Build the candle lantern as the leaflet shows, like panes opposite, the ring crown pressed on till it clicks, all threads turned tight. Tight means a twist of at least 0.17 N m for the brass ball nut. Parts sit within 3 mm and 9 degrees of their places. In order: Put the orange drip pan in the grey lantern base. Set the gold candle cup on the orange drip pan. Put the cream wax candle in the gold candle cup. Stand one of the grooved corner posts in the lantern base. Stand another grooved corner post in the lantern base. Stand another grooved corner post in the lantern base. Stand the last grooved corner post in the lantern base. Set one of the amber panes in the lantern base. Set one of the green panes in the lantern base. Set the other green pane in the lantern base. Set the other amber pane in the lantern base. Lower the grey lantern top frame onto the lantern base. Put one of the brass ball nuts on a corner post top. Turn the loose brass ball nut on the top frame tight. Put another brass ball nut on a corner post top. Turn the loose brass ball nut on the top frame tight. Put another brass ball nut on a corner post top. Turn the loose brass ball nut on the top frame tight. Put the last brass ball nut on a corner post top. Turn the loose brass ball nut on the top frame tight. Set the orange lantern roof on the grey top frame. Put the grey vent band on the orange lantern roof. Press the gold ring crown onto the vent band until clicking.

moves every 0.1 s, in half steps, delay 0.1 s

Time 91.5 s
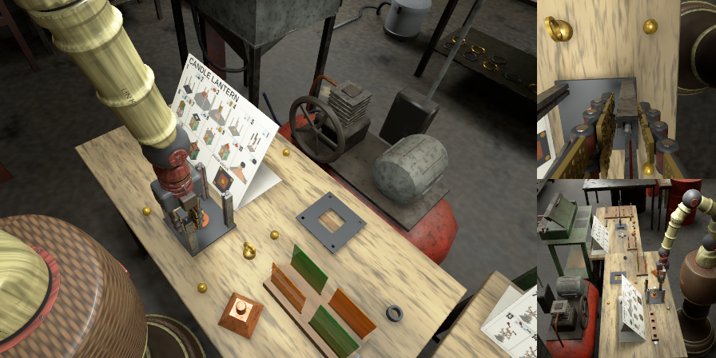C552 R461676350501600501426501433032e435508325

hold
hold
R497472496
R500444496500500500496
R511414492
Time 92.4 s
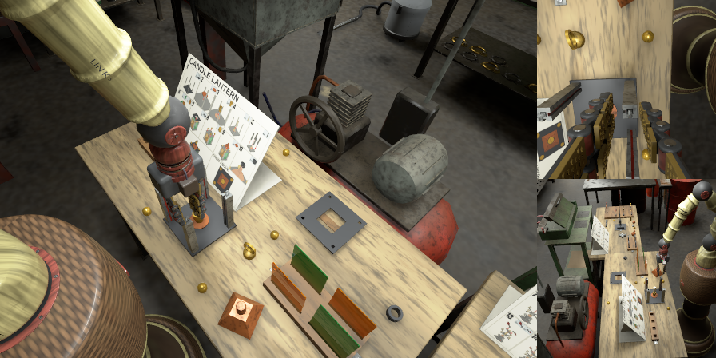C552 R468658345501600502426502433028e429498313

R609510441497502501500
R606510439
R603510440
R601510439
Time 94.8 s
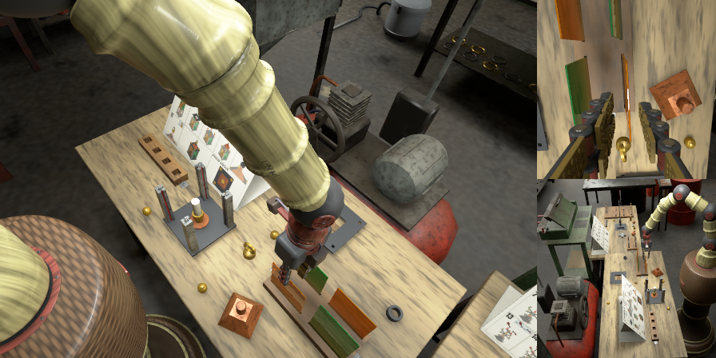C552 R523670318499600500425499434028e464515306

R499552502501498498500
R494534499
R496512498
R496502498
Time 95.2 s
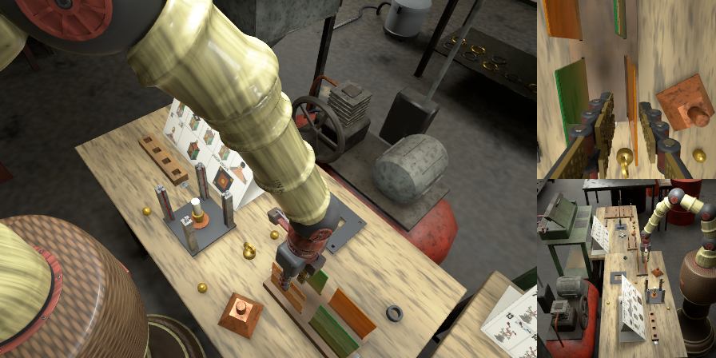C552 R523679319499600500426500433028e469521307

hold
R497498501500500500472
hold
hold
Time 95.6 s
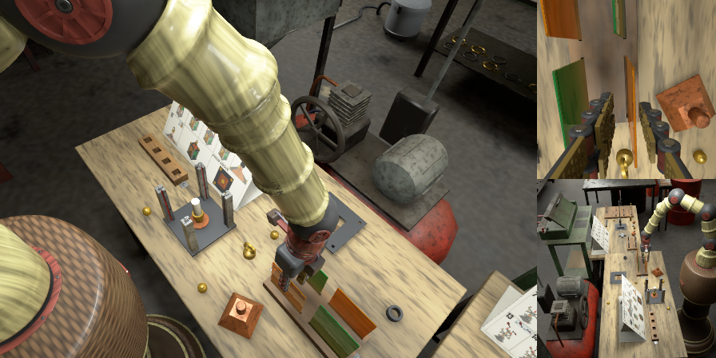C552 R523679319500600500426500433028e469521307

hold
hold
hold
hold
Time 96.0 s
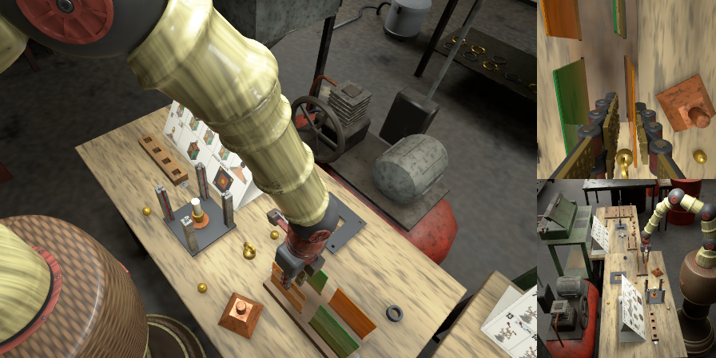C552 R523679319500600500426500433008e469521307

hold
hold
hold
hold
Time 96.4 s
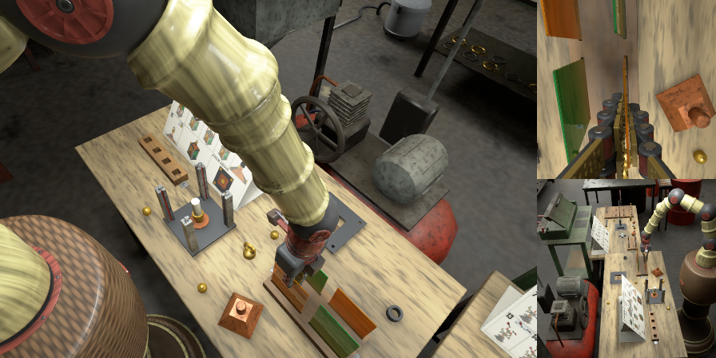C552 R523679319500600500426500433002e469521307

hold
hold
R496496498
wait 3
R497474501
R496450503
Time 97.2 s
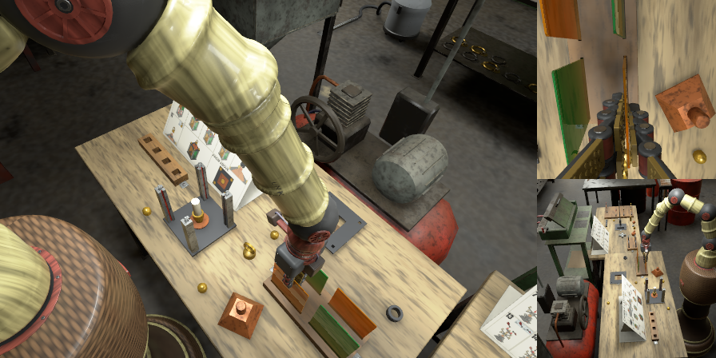C552 R523679319499600500426500433002e468520306

R490422510
R478408520
R466406538
R455412553
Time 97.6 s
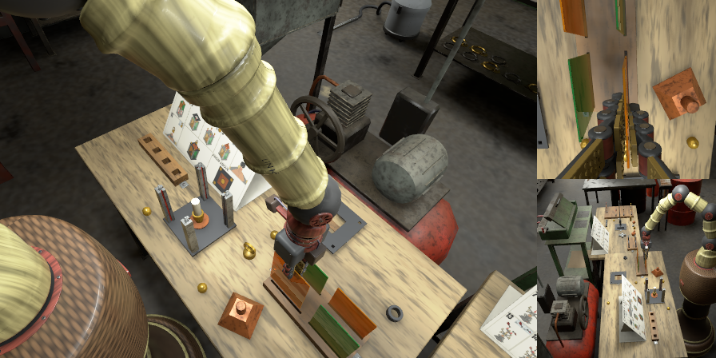C552 R520664321500600500426500433002e457509306

R448422563
R446424566
R443426567
R442426566
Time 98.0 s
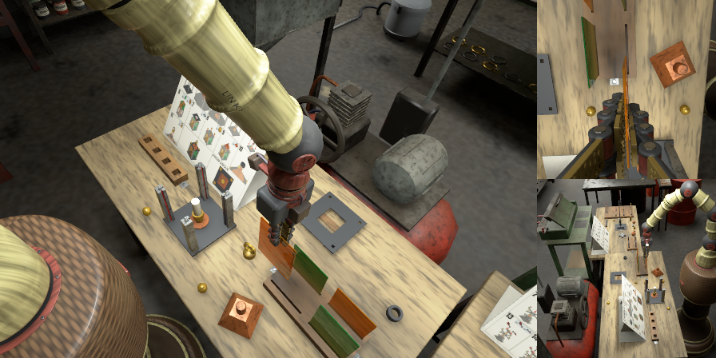C552 R511648334500600500426500433002e443500309

R442428566502500501500
R442430569
R440436572
R436446577
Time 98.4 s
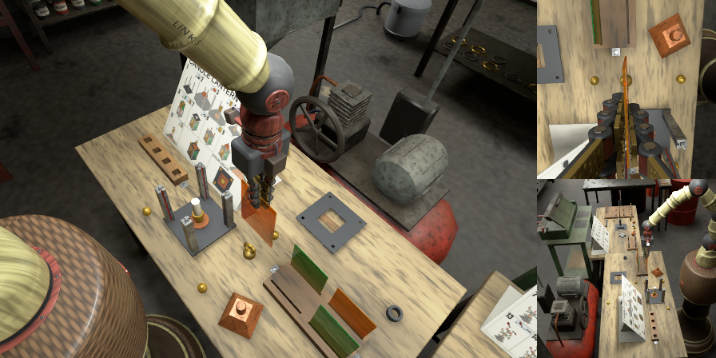C552 R499634348501600500426501433002e430494310

R434458580502500501500
R430470583
R429482585
R429496585
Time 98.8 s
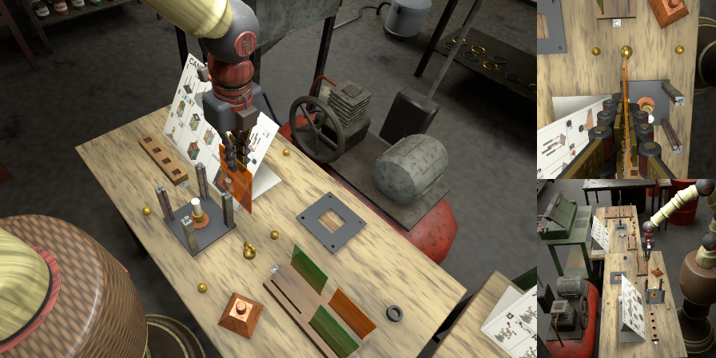C552 R486627364501600500426501433002e422491312

R432514579
R441530571
R461540547
R481542522
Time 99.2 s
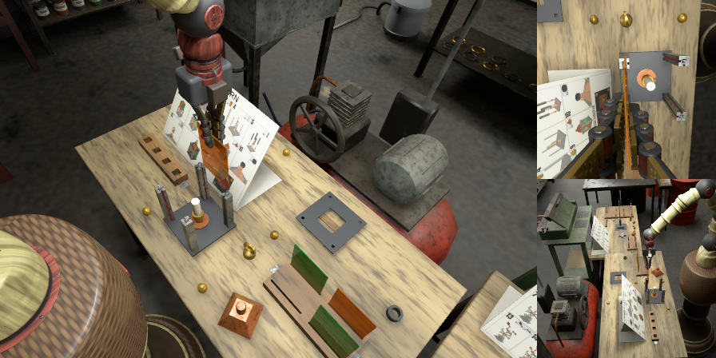C552 R473631380501600500426501433002e422494320

R494528503
hold
hold
hold
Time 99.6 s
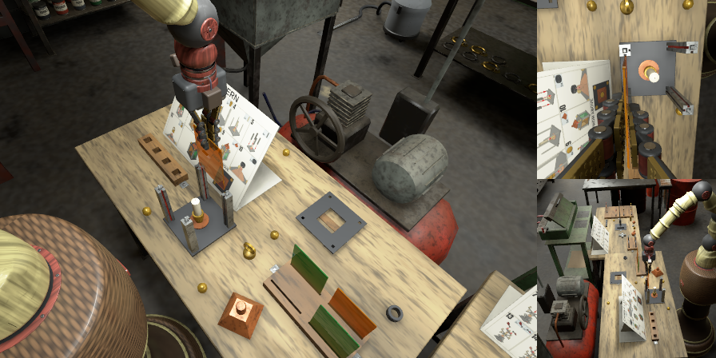C552 R472636381500600501426501433002e423495321

hold
R501498498
hold
R503498495
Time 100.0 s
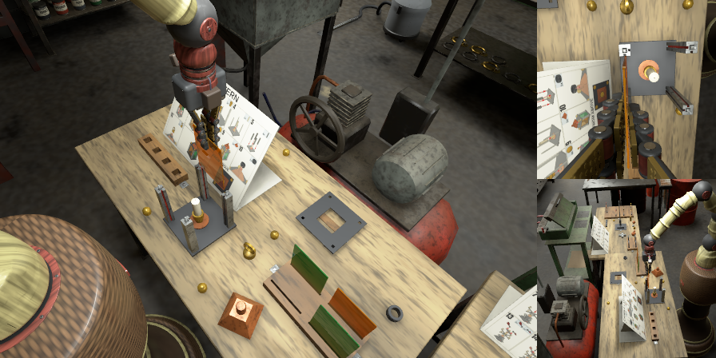C552 R472636382500600501426501433002e423495322

R503498495
hold
hold
R503502499
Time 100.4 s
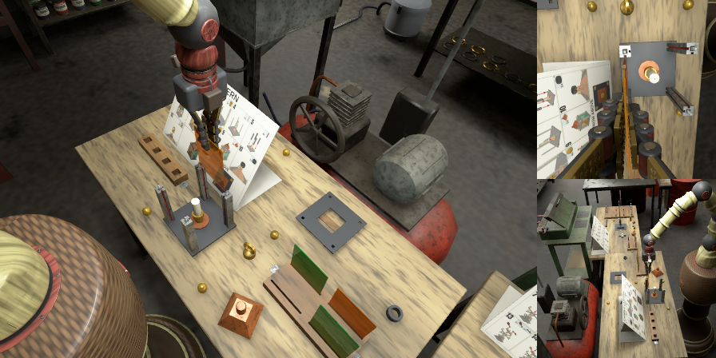C552 R472636381500600501426501433002e423495322

R503506499
R504506497
hold
hold
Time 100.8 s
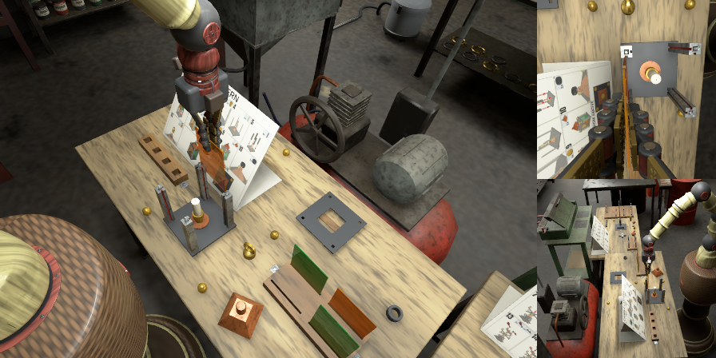C552 R473638382500600501426501433002e424496323

hold
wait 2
R499496497
hold
R497494496
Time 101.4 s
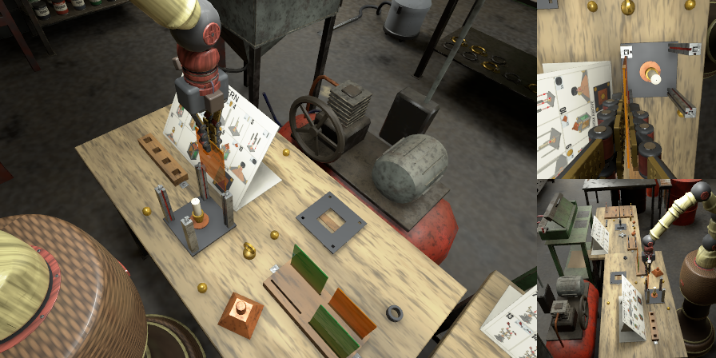C552 R473638381500600501426501433002e424496322

hold
R499496497
hold
R501500498
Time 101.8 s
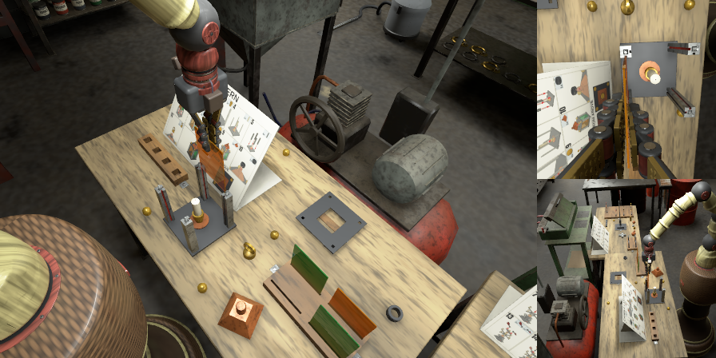C552 R473637381500600501426501433002e424496322

R499502497
R500506496498498499500
R500506496
R499506497500500500500
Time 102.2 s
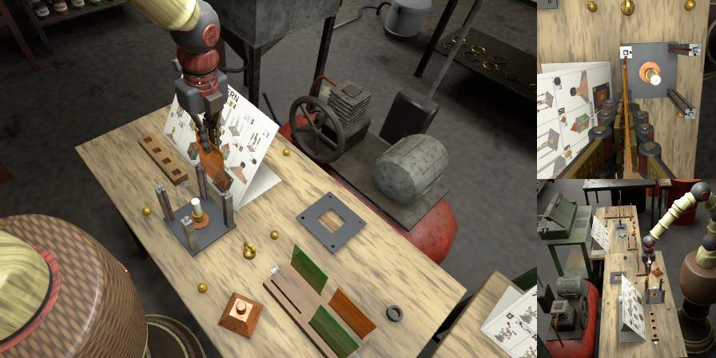C552 R473639381501600500427501432002e425496323

R499506497
R499508497
R501506498
R500504496
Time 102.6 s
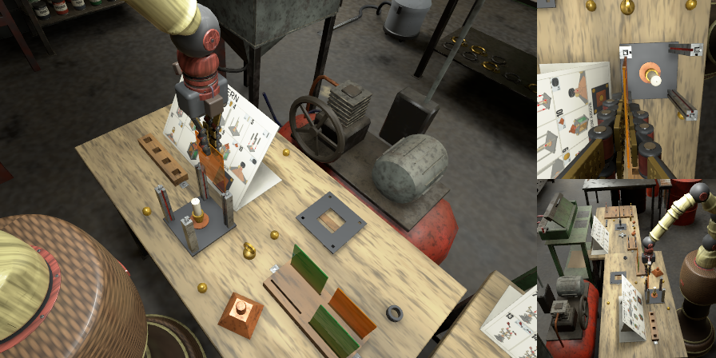C552 R473641381501600500426501432002e426497324

R500500496
hold
hold
R501520498
R501546498
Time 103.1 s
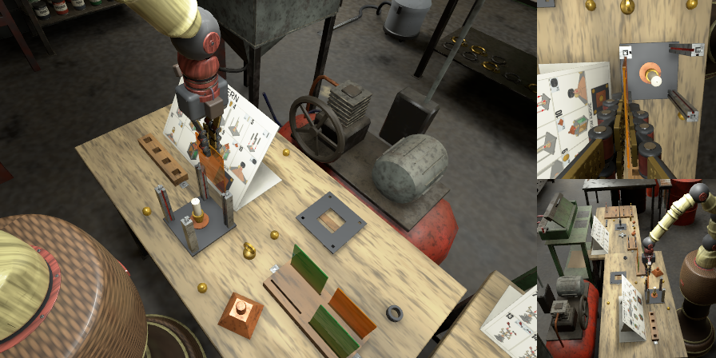C552 R473642381501600501426501432002e426498325

R499574497
R501586498
R500596496
R500592496501500498500
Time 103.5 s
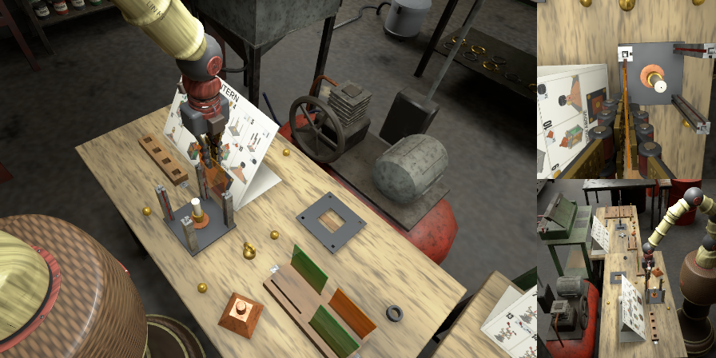C552 R473658382500600500426500432002e434506334

R500580496
R500562496
R502540496
R502522496
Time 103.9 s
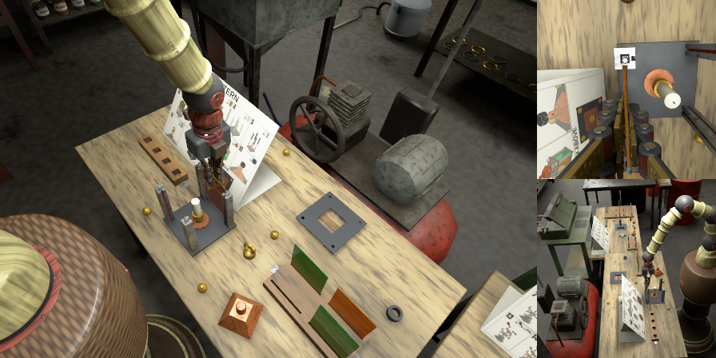C552 R473674381500600500426500433002e439514341

R502508496
hold
hold
R501496498500500500500
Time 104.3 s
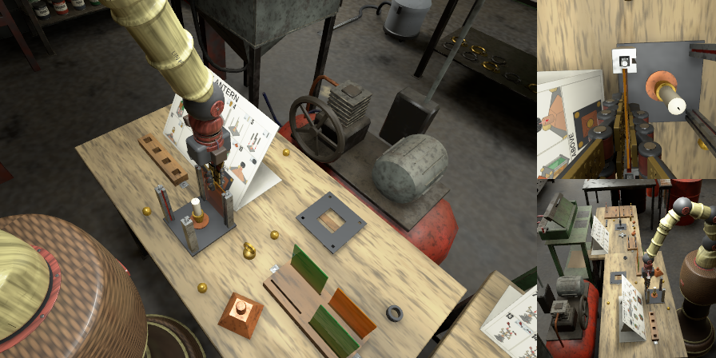C552 R473676381501600501426501432002e440515341

hold
hold
hold
R499496497
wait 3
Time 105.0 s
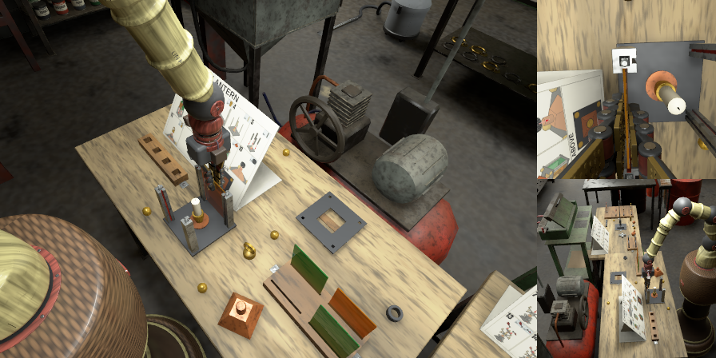C552 R473676381500600501426501433002e440515341

R501496498500500500510
R501496498500500500508
hold
hold
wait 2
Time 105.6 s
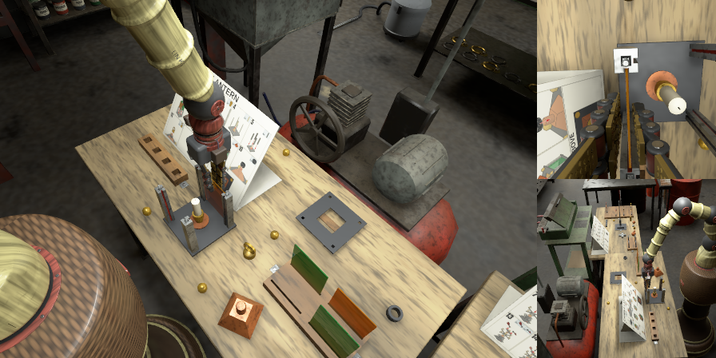C552 R473676382500600500426501433014e440515341

hold
hold
R500474496
R501446494500500500514
R510416490
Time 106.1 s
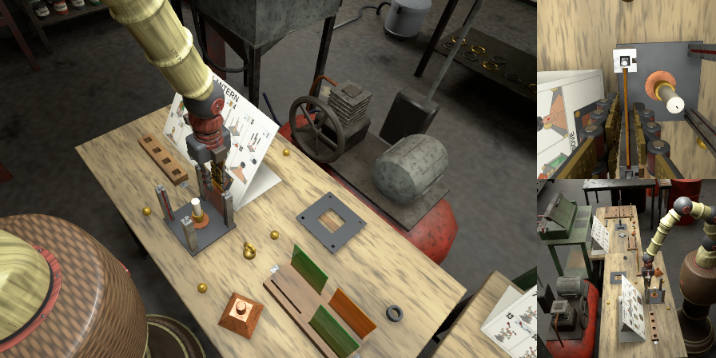C552 R473671381501600501426501433014e438512339

R522410476
R552432455
R576466434
R590494421
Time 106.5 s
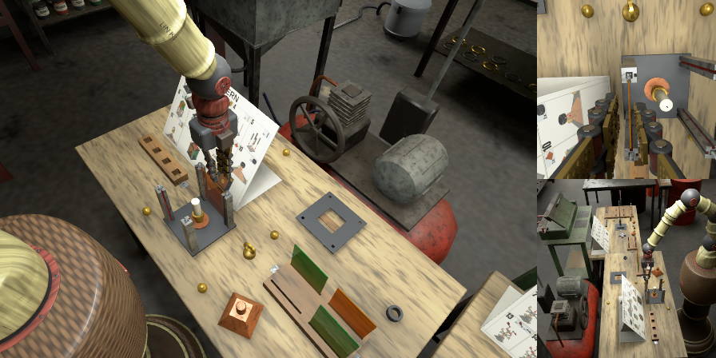C552 R482658373501600501426501433024e437505329

R595504422
R591508420
R589508419
R588510418
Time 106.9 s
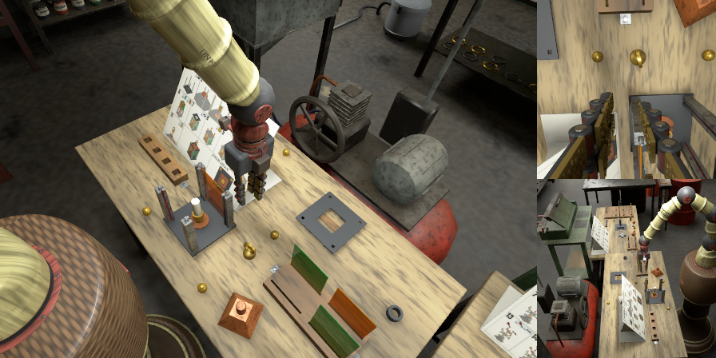C552 R501659358500600501426500433028e447507322

R588512420
R590512421498502499500
R590512421
R589512423
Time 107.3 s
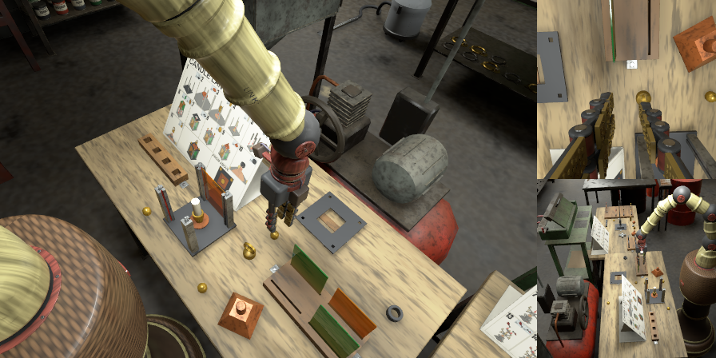C552 R519662342499600501426500433028e458511316

R583510427
R567508439
R547506455
R524502477
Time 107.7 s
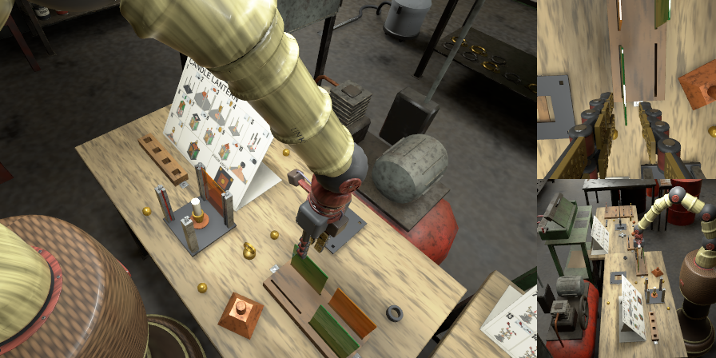C552 R534664330499600501426500433028e466516310

hold
hold
hold
hold
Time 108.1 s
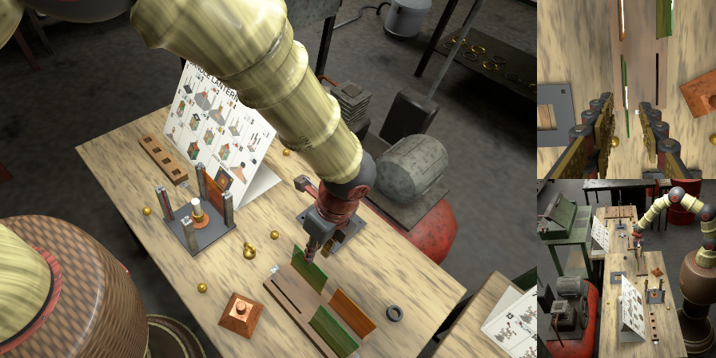C552 R535664329500600500426500433028e467516310

hold
hold
R497496501
hold
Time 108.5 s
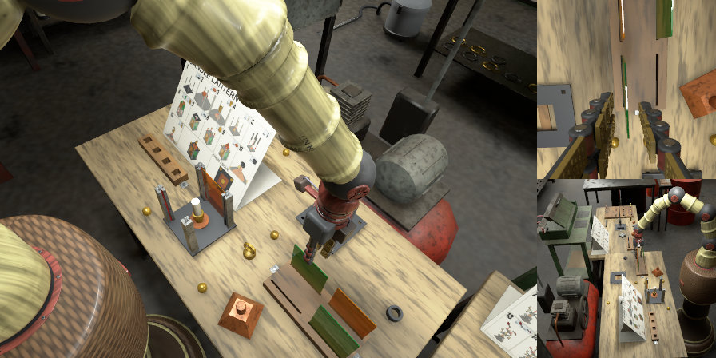C552 R535664329500600500426500433028e467516310

hold
R496496500
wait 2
R502516505
R505534507
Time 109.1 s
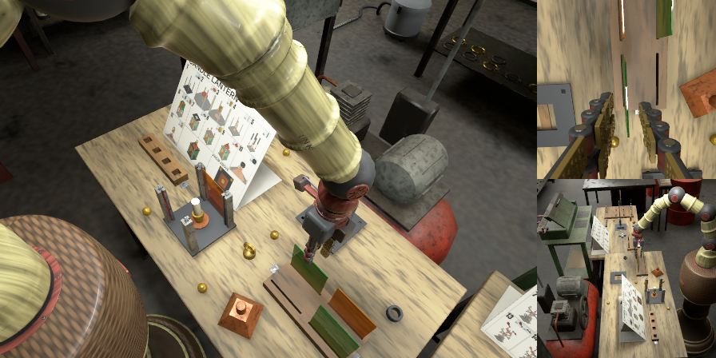C552 R535664329500600500426500433028e468517310

R505554507
R503558504
R497550501
R496532500
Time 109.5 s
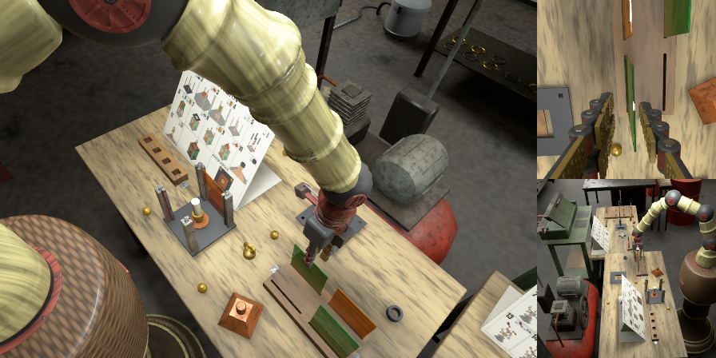C552 R536676330500600500426500433028e474525313

R494514499
hold
R498496499
R498496499500500500472
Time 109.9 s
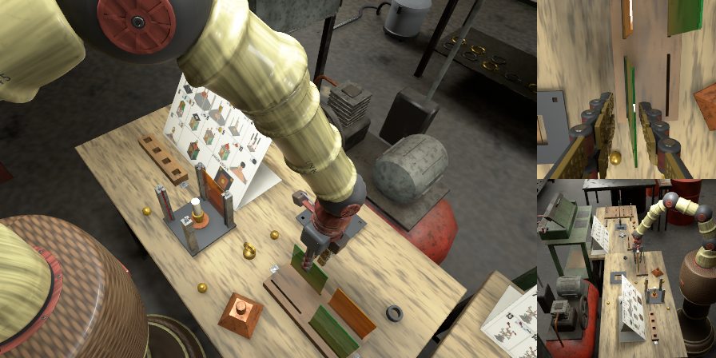C552 R536679330500600500426500433028e474526313

hold
R498498499
hold
hold
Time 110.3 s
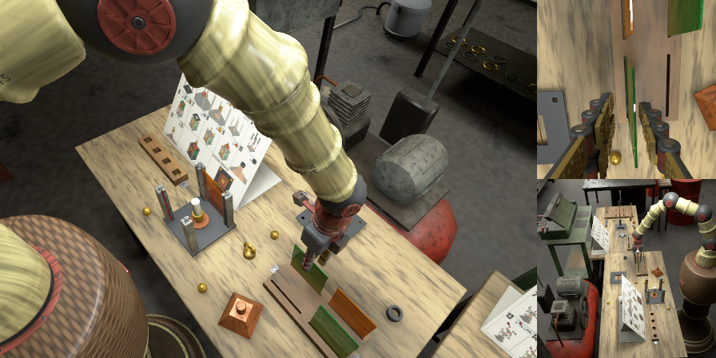C552 R536679330500600500426500433023e475526313

hold
hold
hold
hold
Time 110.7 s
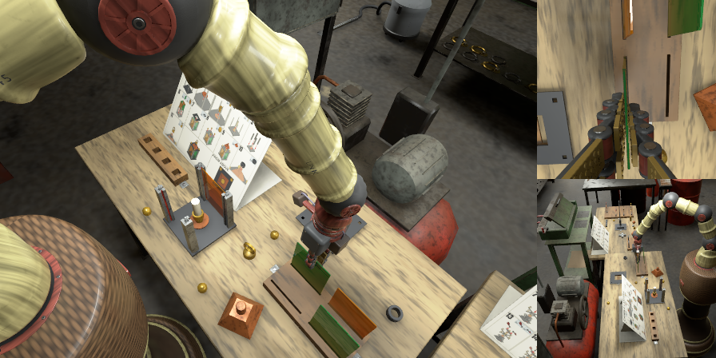C552 R536679330500600500426500433002e475526313

hold
hold
hold
R497476501
R495452502
